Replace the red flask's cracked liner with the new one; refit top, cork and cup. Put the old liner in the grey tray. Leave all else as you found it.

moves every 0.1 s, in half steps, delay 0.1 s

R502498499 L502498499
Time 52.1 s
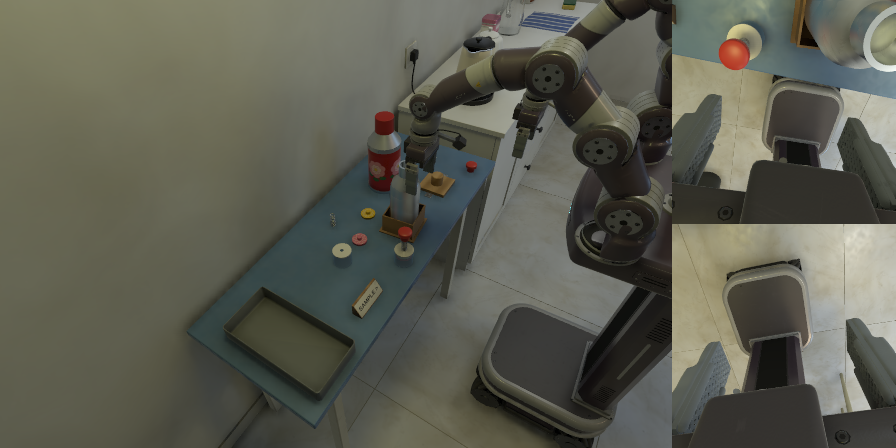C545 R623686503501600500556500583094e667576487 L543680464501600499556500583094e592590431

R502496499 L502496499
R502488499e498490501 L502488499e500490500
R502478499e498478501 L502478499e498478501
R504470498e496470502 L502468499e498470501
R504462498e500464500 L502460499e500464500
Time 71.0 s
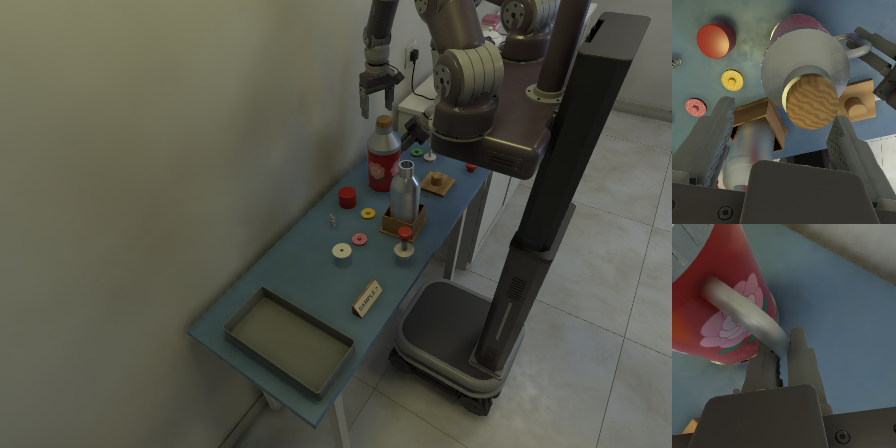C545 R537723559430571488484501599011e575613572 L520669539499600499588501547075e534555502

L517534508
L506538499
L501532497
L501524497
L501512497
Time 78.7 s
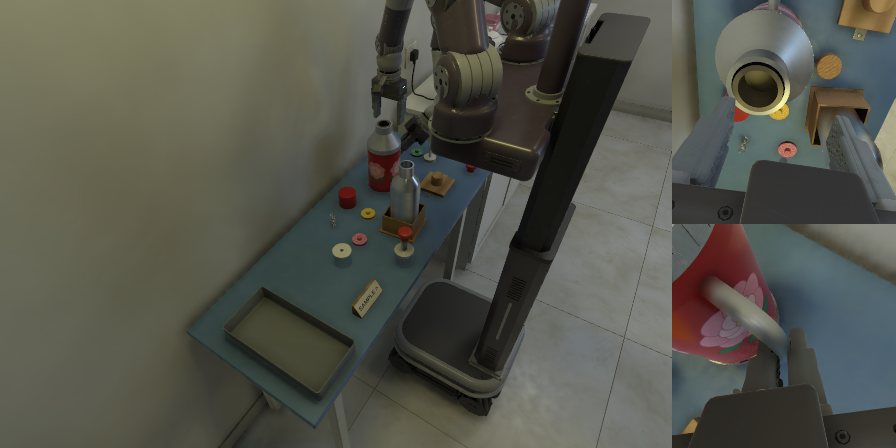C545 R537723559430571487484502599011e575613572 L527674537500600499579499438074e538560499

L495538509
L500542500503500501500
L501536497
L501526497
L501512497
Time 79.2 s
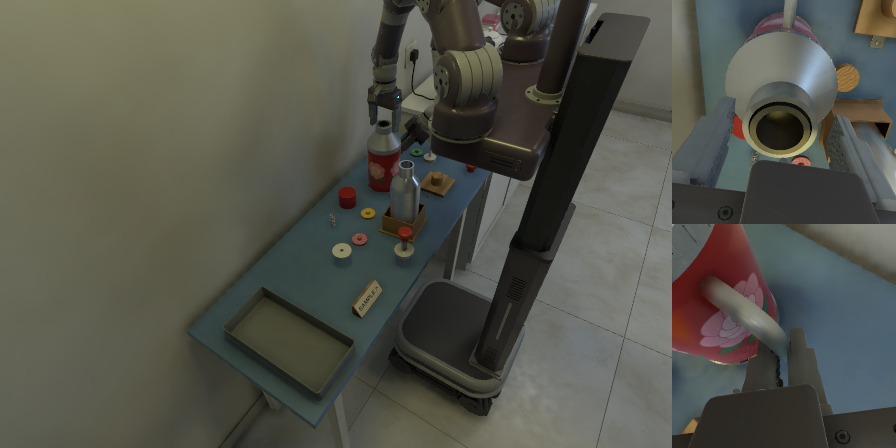C545 R537723559430571487484501599011e575613572 L525685541500600499577499436074e536570503

hold
L500498496
hold
L501498497500500500460
L501498497500500500460
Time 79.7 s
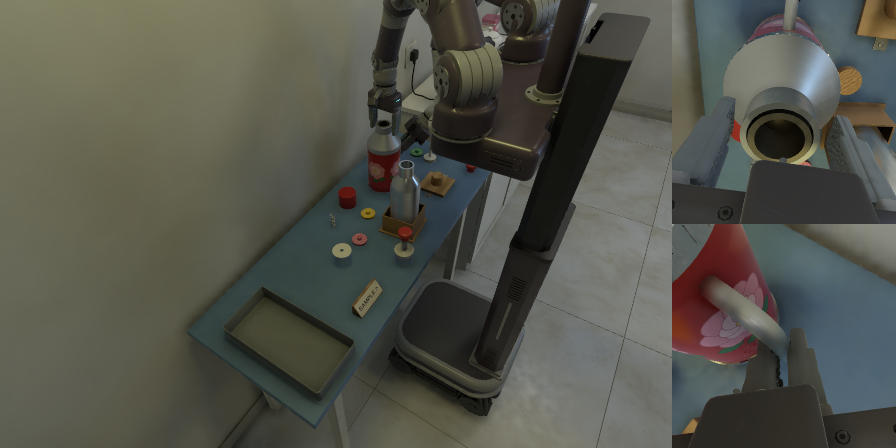C545 R537723559430571487484501599011e575613572 L525686541500600500577500437074e536571503

L501498497500500500460
L500500496500500500490
L500500496500496500490
L501500497500478500490
L501500497500454500500
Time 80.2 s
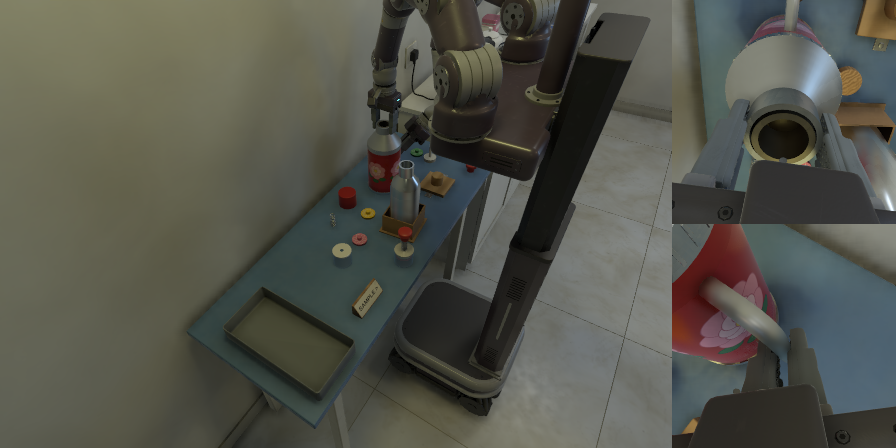C545 R537723559431571487483501599011e575613572 L525686541500600500578500437054e536571503

L501498497500428500500
L501498497500410500500
L501498497500402500500
L500498496499398498500
L500500496499398498500
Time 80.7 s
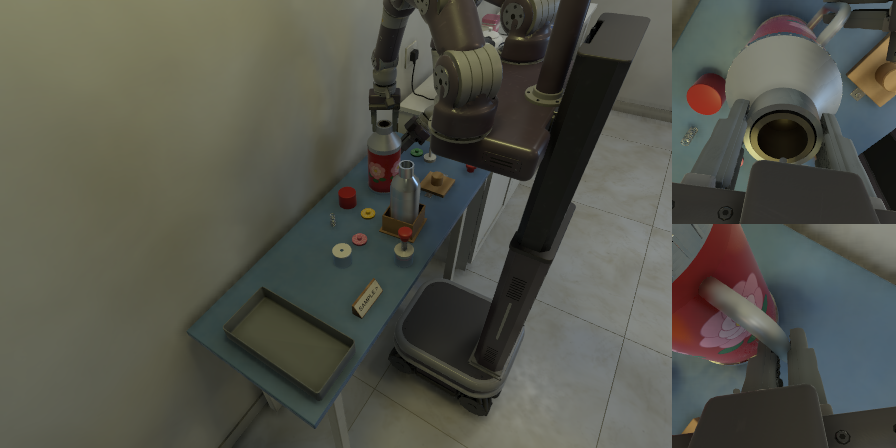C545 R537723559430571487484501599011e575613572 L525686541500600500600500500054e536571504

L503500496499400498500
L503498496499400498500
L502498495499398498500
L502500495501398497500
L503500496501400497500
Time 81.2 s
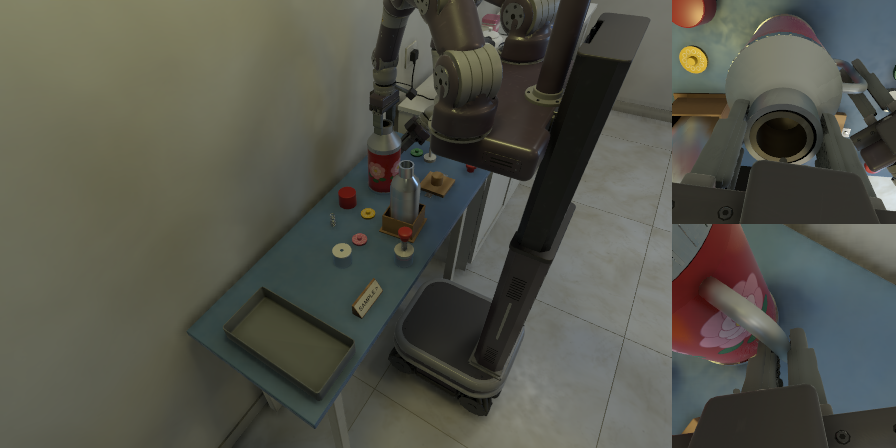C545 R537723559430571487484501599011e575613572 L525686541500600500556500583054e536571504

L503500496501400497500
L501500497501398497500
L501500497501398497500
L503500496502398499500
L503500496500398500500
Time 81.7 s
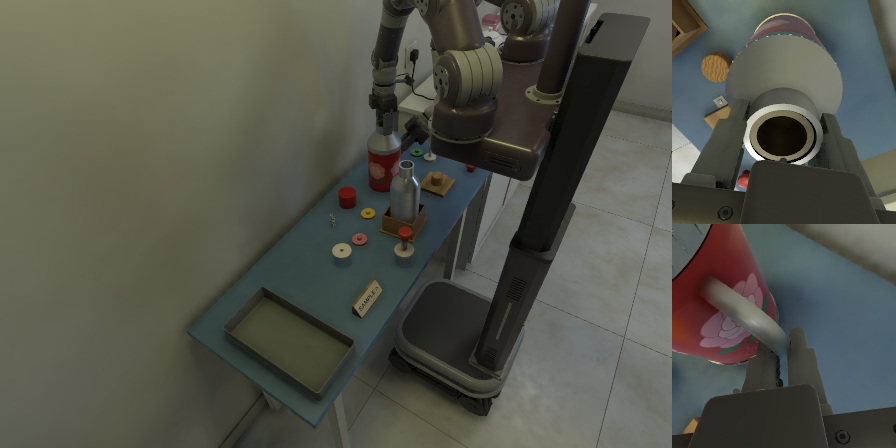C545 R537723559431571487484502599011e575613571 L524686541500600500464500593054e536571504

L501500497501400497500
L501500497501404497500
L503500496502410499500
L503500496500430500500
L501500497500452500500
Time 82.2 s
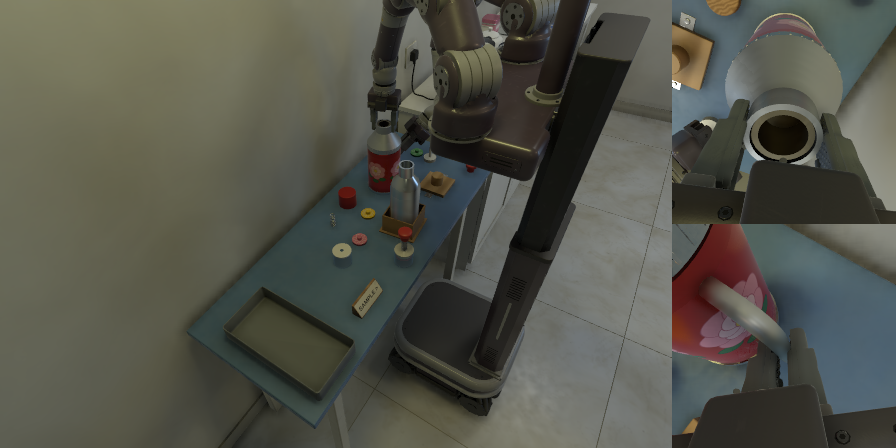C545 R537723559431571487484501599011e575613572 L525686541500600500404500527054e536571504

L501500497501474497500
hold
hold
L503500496500500500516
hold
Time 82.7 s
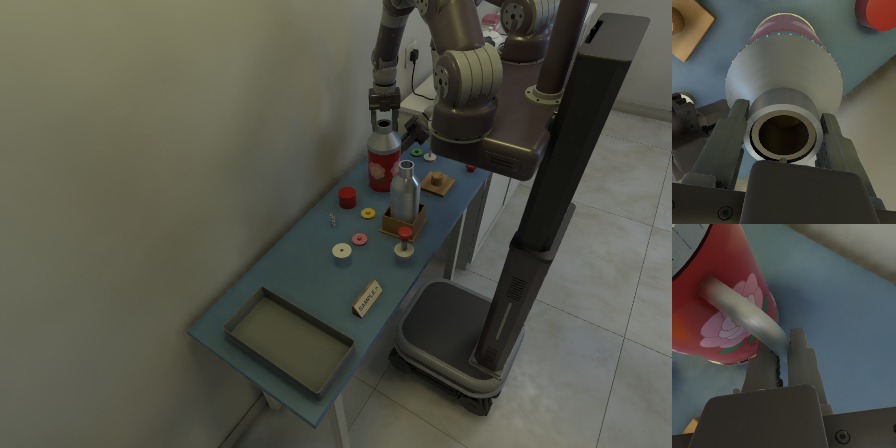C545 R537723559431571487484502599011e575613572 L524686541500600500400500504054e536571504

hold
hold
L499498498502506499500
L501498497502526499500
L501498497500550500500
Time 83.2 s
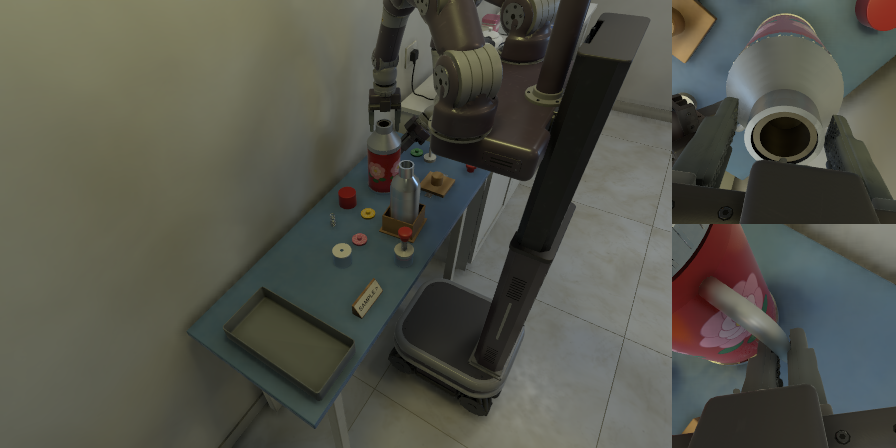C545 R537723559431571487484502599011e575613572 L525686541500600500400500506070e536571504

L501498497500576500500
L501498497500596500500
L499498498501606502500
L499498498501608502500
L500498496500610500500
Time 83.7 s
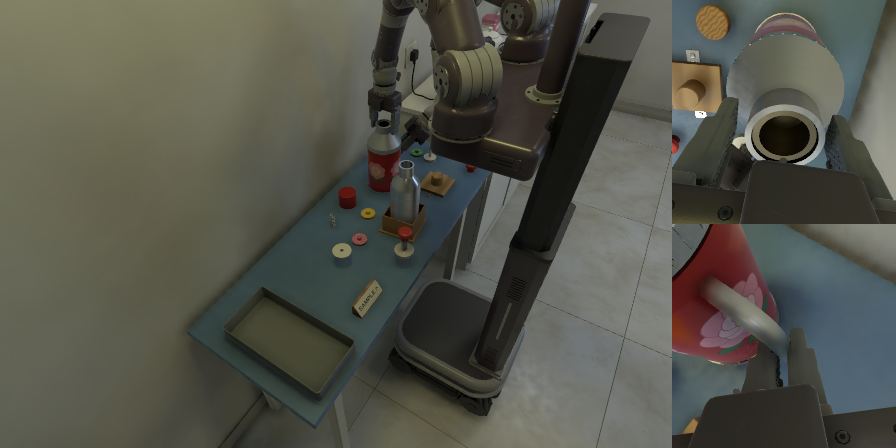C545 R537723559431571487484502599011e575613572 L525686541500600500431500572070e536571504

L500498496500610500500
L501498497500608500500
L501498497501608502500
L501498497501610502500
L501498497500610500500
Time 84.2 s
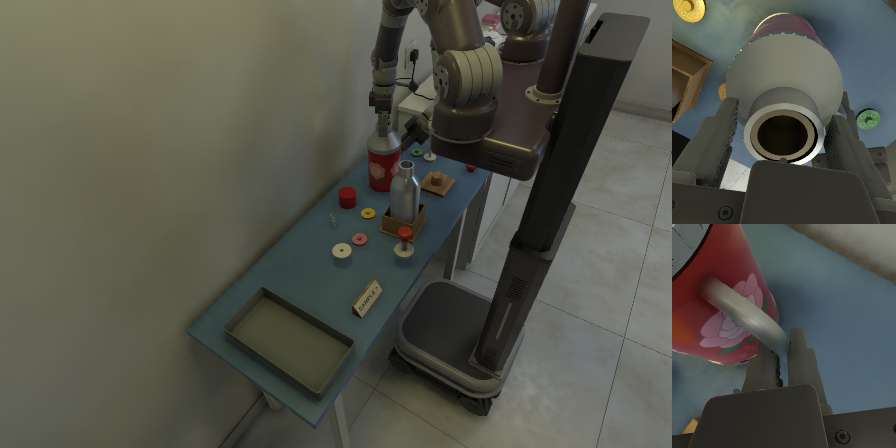C545 R537723559431571487484502599011e575613572 L525686541500600500527500596070e536571504

L499498498498610501500
L498498496501608502500
L500498496500608500500
L501498497500610500500
L501500497501610502500
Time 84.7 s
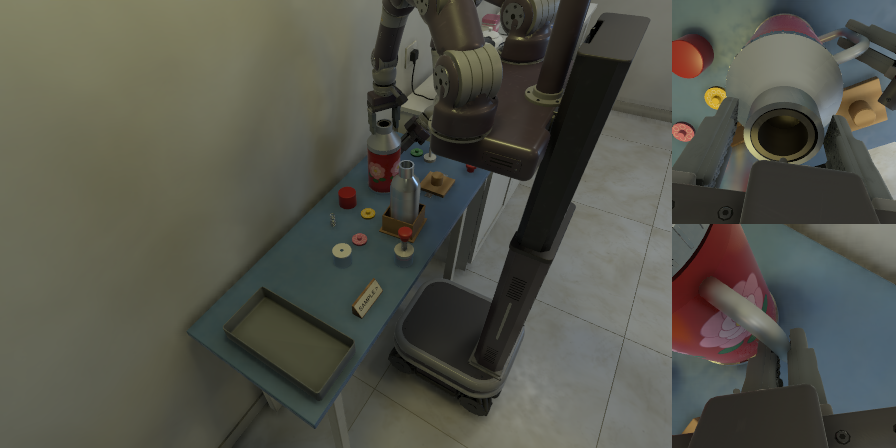C545 R537723559431571487484502599011e575613572 L524686541500600500597500525070e536571504

L500500496501608502500
L501498497501608502500
L499496498501608502500
L499498498500606500500
L501498497500600500500
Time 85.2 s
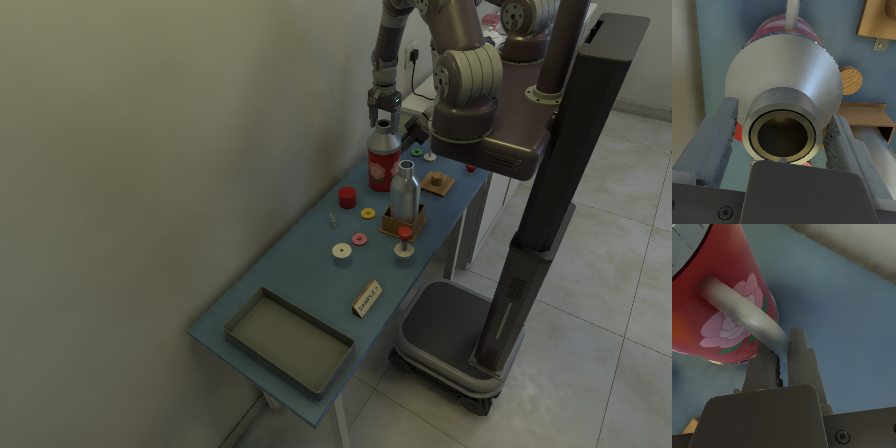C545 R537723559431571487484502599011e575613571 L524686541500600500571500429070e536571504

L501498497501580502500
L500498496501554502500
L500498496500528500500
hold
hold
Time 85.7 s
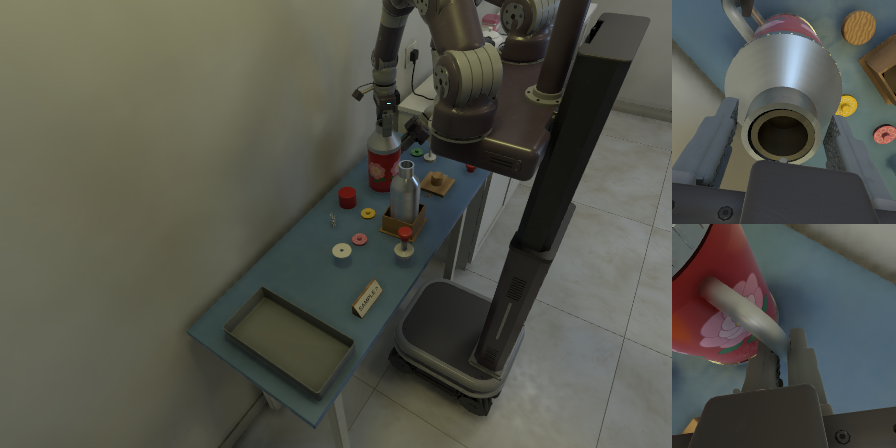C545 R537723559431571487484502599011e575613571 L524686541500600500514500401070e536571504

L501500497500500500460
L501500497500500500460
L501498497501500502460
L500498496500498500490
L499498498500496500490
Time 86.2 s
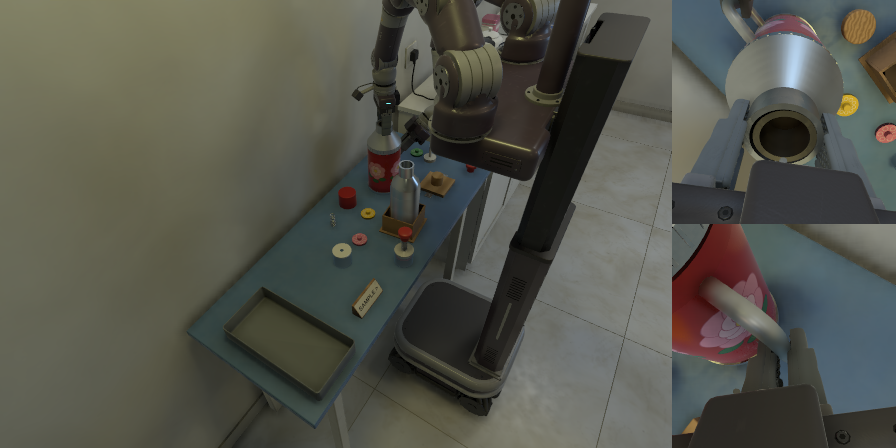C545 R537723559430571487483501599011e575613572 L524686541500600500514500401054e536571504

L501498497500476500490
L501498497500450500500
L500496496500422500500
L500496496500404500500
L501496497500396500500
